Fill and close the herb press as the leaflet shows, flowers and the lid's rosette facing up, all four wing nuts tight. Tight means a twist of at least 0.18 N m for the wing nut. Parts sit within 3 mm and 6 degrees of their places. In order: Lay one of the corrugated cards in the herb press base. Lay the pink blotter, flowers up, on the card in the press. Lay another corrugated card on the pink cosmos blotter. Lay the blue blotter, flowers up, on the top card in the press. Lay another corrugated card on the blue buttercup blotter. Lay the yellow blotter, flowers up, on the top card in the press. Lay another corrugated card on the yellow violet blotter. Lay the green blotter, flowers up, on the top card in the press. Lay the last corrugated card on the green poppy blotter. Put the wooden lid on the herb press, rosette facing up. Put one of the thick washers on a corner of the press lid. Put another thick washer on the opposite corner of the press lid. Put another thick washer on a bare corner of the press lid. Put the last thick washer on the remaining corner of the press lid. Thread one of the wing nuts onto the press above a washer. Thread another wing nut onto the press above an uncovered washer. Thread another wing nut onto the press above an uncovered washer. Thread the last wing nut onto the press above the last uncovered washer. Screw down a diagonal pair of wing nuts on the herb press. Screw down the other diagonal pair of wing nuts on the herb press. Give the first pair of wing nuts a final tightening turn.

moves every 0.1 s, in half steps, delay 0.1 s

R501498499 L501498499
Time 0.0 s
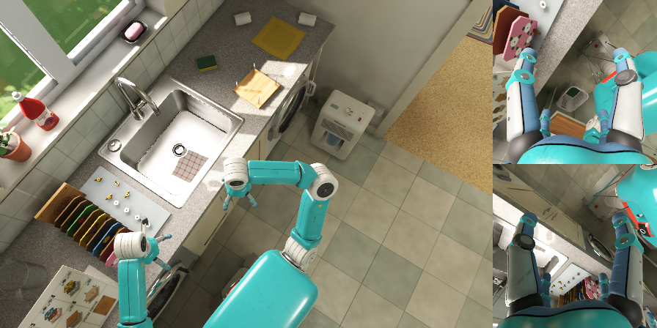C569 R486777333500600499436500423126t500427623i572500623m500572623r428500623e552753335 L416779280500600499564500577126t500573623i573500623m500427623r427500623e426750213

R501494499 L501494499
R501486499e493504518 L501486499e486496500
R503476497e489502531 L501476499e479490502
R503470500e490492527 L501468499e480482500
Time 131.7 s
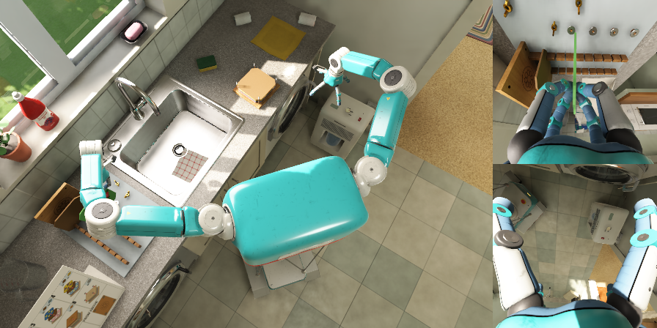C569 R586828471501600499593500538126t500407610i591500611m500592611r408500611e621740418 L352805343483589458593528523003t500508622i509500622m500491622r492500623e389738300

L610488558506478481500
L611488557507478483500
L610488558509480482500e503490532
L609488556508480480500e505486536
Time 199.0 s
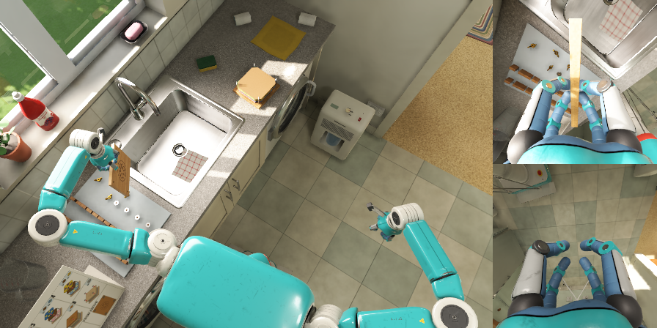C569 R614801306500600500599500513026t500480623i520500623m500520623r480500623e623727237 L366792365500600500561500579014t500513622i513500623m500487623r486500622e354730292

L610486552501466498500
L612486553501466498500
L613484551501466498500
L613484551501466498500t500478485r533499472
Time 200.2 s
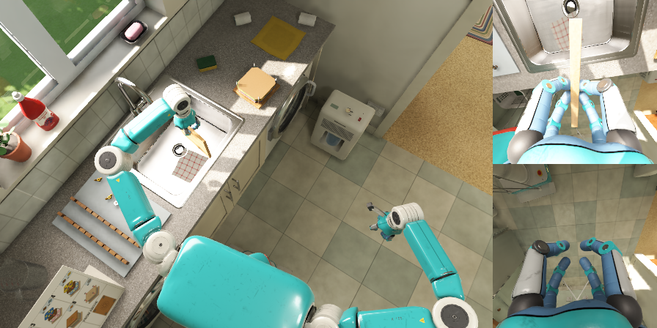C569 R614801307500600500599500513026t500480623i520500623m500520623r480500623e623727237 L439785399500600499493501600014t500513622i513500622m500487623r486500622e386747349

L524492510
R497496497 L506496500
L499496497502500501500
hold
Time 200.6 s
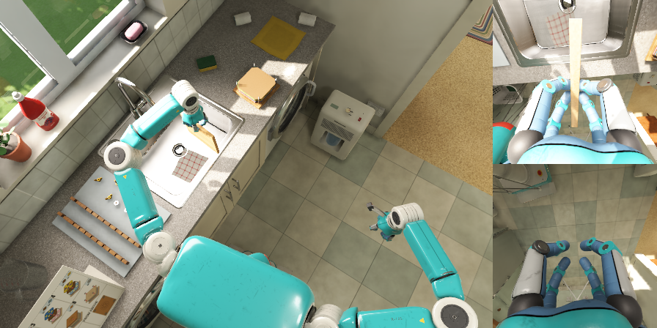C569 R614801306500600500599500513026t500480623i520500623m500520623r480500623e623727237 L444784401501600499488501599014t500513622i513500622m500487623r486500622e393747352

R498498499 L496496499 B501499500
B508499500
L498496499 B522499500
R503500503 B536499502
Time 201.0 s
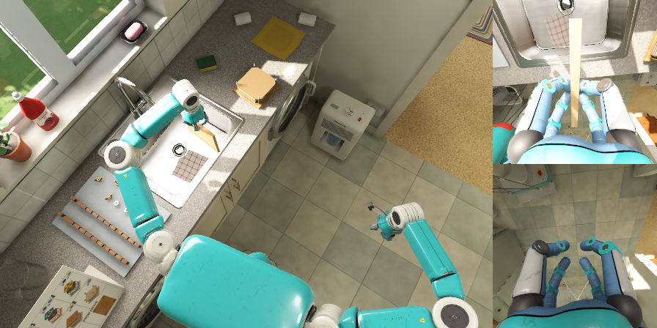C569 R614800307500600500599500512026t500480623i520500623m500520623r480500623e624726238 L445784403500600500489500599014t500513622i513500622m500487623r486500622e393747354

B546500507
B553501508
B554501508
B551501508
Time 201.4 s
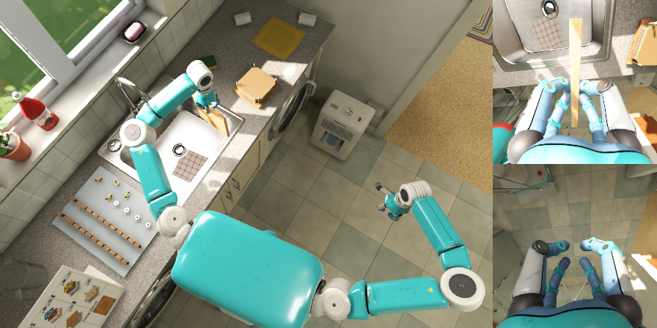C569 R624801327500600500599500512026t500480623i520500623m500520623r480500623e631726254 L455784424500600500490501599014t500513622i513500622m500487623r486500622e402747372

B543501508
B531502508
Lt500478486i466499471r534499472 B516502508
hold
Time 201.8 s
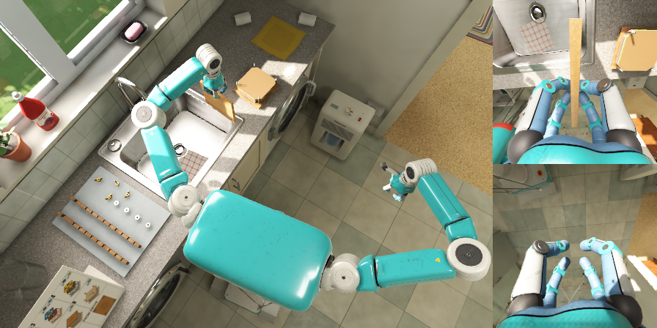C569 R630801344499600499599501513026t500480623i520500623m500520623r480500623e639726272 L460785439500600499488501599014t500513622i513500622m500487623r486500622e409747388

hold
hold
hold
Li466499472m501535470r534499472
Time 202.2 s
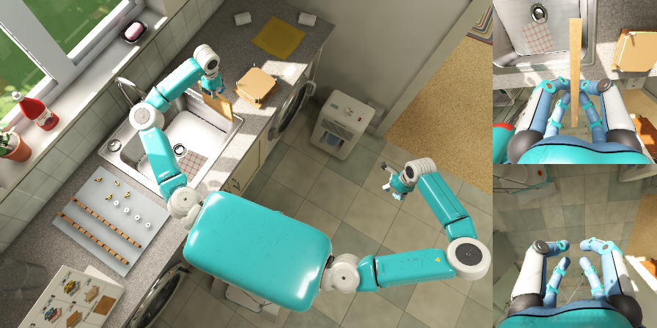C569 R630801343500600500599500514026t500480623i520500623m500520623r480500623e639726274 L459784438500600500488500599014t500514622i513500622m500487623r486500622e408747388

Li466499471r534499471
Li466499471r534499471
Li466499471r534499471
Li466499471r534499471
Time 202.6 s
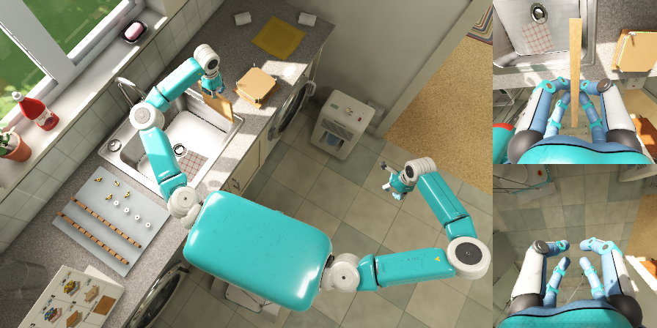C569 R629801343500600500599500514026t500480623i520500623m500520623r480500623e639726274 L459784437500600500488500599014t500514622i513500622m500487623r486500622e408747388

Li466499471r534499471 B500500500
Li466499471r534499471 E511496
Li466499471r534499471 E535487
Lt500479486i466499471r534499471 E566476
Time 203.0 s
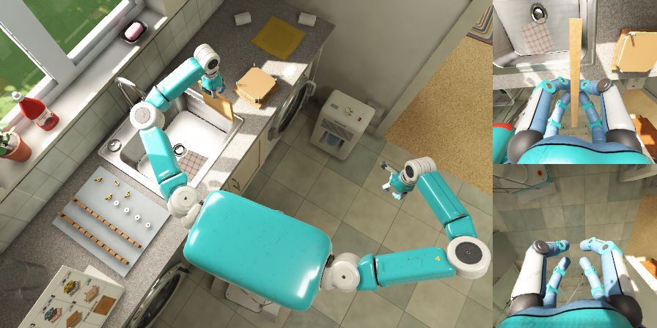C569 R630801343500600500599500514026t500480623i520500623m500520623r480500623e639726274 L459784438500600500488500599014t500514622i513500622m500487623r486500622e408747388

Li466499471r534499471 E598465
Li466499471r534499471 E625455
Li466499471r534499471 E642449
Li466499471r534499471 E649446
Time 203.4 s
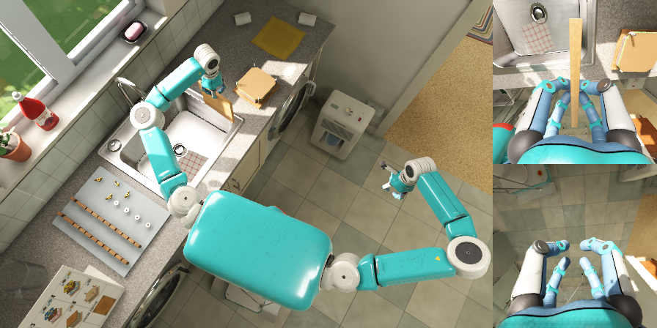C569 R630801343500600500599500514026t500480623i520500623m500520623r480500623e639726274 L459784438500600500488500599014t500514622i513500622m500487623r486500622e408747388

Li466499471r534499471 E645448
Li466499471r534499471 E630453
Li466499471r534499471 E604462
Li466498471r534499471 E572474
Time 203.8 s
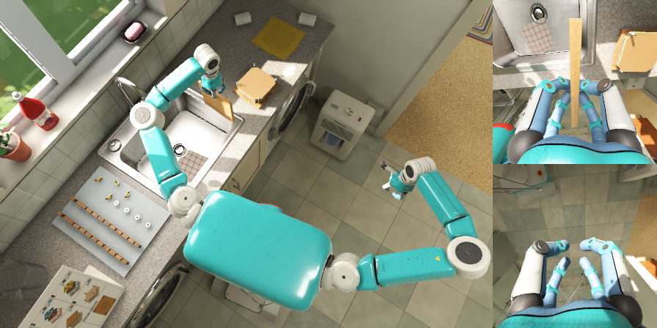C569 R630801343500600500599500514026t500480623i520500623m500520623r480500623e639726274 L459784438500600500488500599014t500514622i513500622m500487623r486500622e408747388

Li466498471m501535469r534498471
Li466498471m501535469r534498471
Lt500479487i466498471m501535469r534498471
Li466498471m501535469r534498471
